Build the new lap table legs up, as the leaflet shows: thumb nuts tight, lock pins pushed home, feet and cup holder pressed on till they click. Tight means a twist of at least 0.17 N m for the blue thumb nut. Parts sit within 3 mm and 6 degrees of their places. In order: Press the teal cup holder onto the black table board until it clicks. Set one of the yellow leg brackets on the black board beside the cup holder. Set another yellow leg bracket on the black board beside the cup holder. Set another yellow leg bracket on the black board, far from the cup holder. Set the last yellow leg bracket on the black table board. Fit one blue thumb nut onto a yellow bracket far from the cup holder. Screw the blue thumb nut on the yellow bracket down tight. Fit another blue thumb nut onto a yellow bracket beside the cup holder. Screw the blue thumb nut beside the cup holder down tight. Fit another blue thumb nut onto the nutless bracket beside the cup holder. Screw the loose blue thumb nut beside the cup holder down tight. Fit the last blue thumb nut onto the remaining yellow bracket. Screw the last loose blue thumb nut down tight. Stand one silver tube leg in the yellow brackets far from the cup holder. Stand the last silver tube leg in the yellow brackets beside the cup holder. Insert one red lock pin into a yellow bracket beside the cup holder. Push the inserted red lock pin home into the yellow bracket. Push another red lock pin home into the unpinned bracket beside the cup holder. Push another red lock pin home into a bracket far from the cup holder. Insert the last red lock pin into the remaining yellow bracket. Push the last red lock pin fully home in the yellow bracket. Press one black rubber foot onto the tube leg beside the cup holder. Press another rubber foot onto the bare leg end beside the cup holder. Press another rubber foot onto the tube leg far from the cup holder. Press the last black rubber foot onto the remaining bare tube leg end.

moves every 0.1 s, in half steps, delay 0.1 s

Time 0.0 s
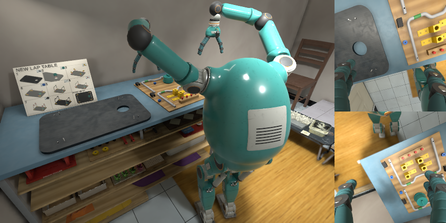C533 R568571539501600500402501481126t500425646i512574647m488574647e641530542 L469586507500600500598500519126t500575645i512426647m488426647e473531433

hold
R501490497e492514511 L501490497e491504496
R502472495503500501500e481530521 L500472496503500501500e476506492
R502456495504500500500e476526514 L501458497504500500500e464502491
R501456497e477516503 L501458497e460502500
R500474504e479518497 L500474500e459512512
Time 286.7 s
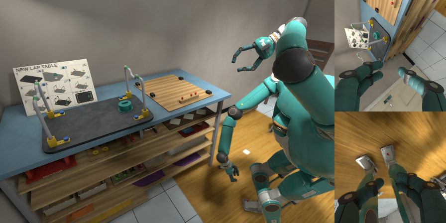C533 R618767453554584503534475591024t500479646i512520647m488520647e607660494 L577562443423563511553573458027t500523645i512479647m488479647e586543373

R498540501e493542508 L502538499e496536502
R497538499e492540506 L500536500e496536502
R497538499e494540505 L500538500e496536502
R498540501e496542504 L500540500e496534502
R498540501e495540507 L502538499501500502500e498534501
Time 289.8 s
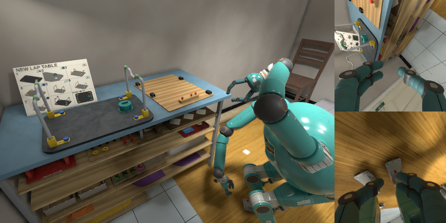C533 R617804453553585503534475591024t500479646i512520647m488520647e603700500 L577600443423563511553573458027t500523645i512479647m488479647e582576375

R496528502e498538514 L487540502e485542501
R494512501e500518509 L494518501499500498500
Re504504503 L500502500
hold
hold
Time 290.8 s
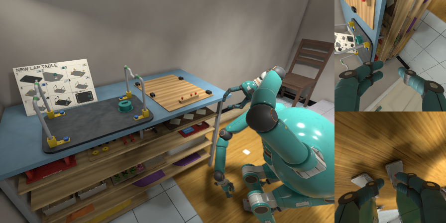C533 R621812454553585503532476592021t500481645i512519646m488519646e605710503 L575608443424565511555572458027t500523645i512479647m488479647e579585375

R564524499494490496500t500499500i500500501m500500501
R564524499496490496500
R563524502496490496500i500501501m500500501
R561524501494492496500
R552524501496494496500
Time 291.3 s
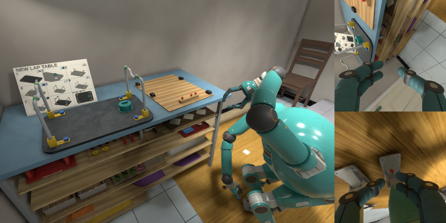C533 R640819453556582504521481596019t500482645i512518647m488518647e614716502 L575608443424565511555572458027t500523645i512479647m488479647e578585375

R543526501496494497500
R532528502
R526528503
R521526503
R521526503
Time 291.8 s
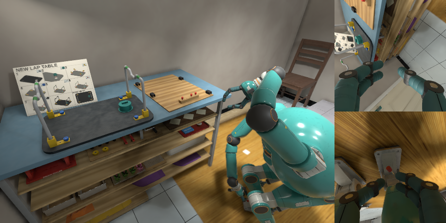C533 R650826454558582504518483597019t500481645i512518647m488517647e621720498 L575608443424565511555572458027t500523645i512479647m488479647e578585375

R519526502
R516524501
R509514500
hold
hold
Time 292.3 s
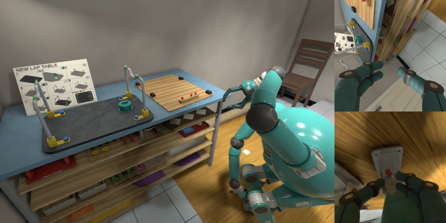C533 R654832454558582504518483597019t500481645i512518647m488517647e625722495 L575608443424565511555572458027t500523645i512479647m488479647e578585375

hold
hold
R498500501
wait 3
R507506496
R516512492
R517514494
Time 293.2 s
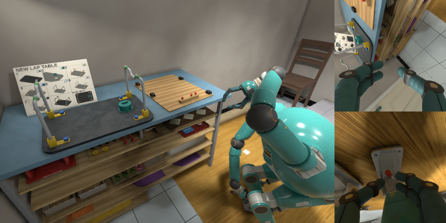C533 R654832454558582504518483597019t500481645i512518647m488517647e626723494 L575608443424565511555572458027t500523645i512479647m488479647e578585375

R513514498
R509512500
R506510499
R504506500
R503504501
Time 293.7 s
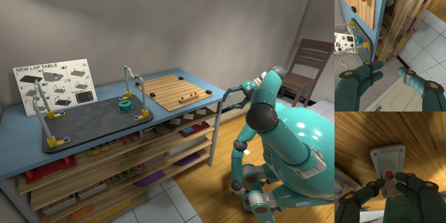C533 R657836453558582504518483597019t500481645i512518647m488517647e630724490 L575608443424565511555572458027t500523645i512479647m488479647e578585375

hold
hold
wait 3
R502502499 L500502500
R502504499 L500504500
hold
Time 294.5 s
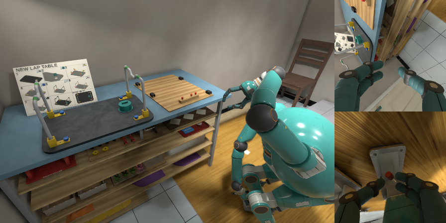C533 R657836453558582504518483597019t500481645i512518647m488517647e631724489 L575608443424565511555572458027t500523645i512479647m488479647e578585375

hold
R498500501t500501501i500496500m500496500
Rt500504501i500494500m500494500
hold
Rt500505500i500495500m500495500
Rt500503499i500497499m500497499
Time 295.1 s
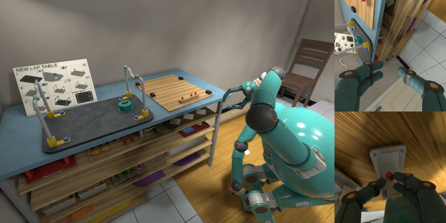C533 R657836453558582504518483597011t500485646i512513647m488512647e631724489 L575609443424565511555572458027t500523645i512479647m488479647e578585375

Rt500506498i500495498m500495498
Rt500502499i500498499m500498499
Rt500504499i500496499m500497499
Rt500504499i500496499m500497500
Rt500502499i500497499m500499500
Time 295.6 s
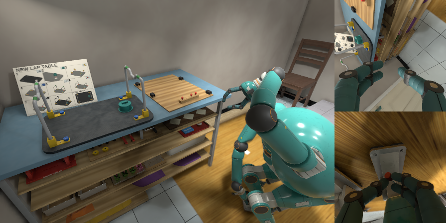C533 R657836453558582504518483597003t500489645i512510646m488508646e631724489 L575609443424565511555572458027t500523645i512479647m488479647e578585375

Ri500497499m500499500
Rt500501500
R500498500
R499496498i500496499
R497492499i500497499
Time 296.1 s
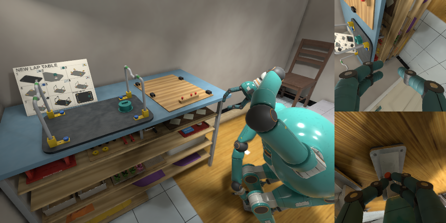C533 R657836453558582504518483597002t500489645i512509646m488507646e630724490 L575609443424565511555572458027t500523645i512479647m488479647e578585375

R496490500t500502499
R494488501t500499501i500502501m500503501
R490484498
R486480498
R484478499
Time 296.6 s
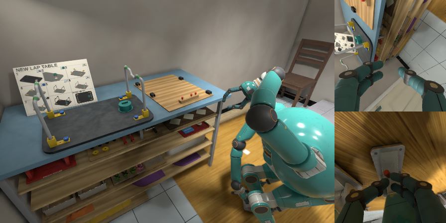C533 R655833453557582504518483597003t500489646i512509647m488509646e626723494 L575609443424565511555572458027t500523645i512479647m488479647e578585375

R488486499i500501500
hold
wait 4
R502500499
hold
hold
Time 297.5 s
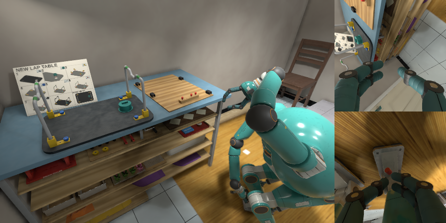C533 R654830452558582504518483597004t500489646i512510647m488510647e625722495 L575609443424565511555572458027t500523645i512479647m488479647e578585375

hold
R492498502t500494500i500506500m500507500
R481496503t500492500i500508500m500508500
R473496504
R475496504
R483498502m500502500
